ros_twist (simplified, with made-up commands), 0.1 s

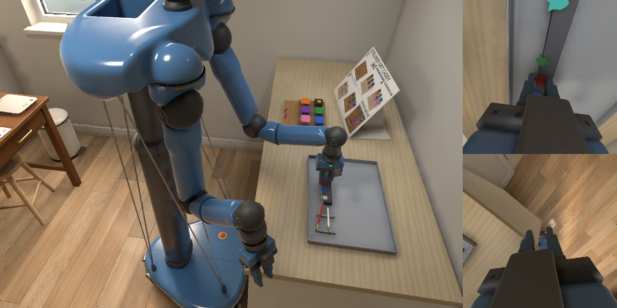R 331 -427 960, 22 -18 -96, -64 -77 0, 28. L 531 59 875, 0 0 -100, 100 2 0, 22. Base. Camera 335 -897 1840, -14 73 -67, 99 17 -1

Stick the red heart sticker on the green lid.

right_twist: {linear: {x: 0.000, y: 0.000, z: 0.000}, angular: {x: 0.00, y: 0.00, z: 0.00}}
right_gripper: {position: 0.028}
left_twist: {linear: {x: -0.004, y: 0.009, z: 0.050}, angular: {x: 0.00, y: 0.00, z: 0.00}}
left_gripper: {position: 0.020}
cmd_vel: {linear: {x: 0.000, y: 0.000}, angular: {z: 0.00}}
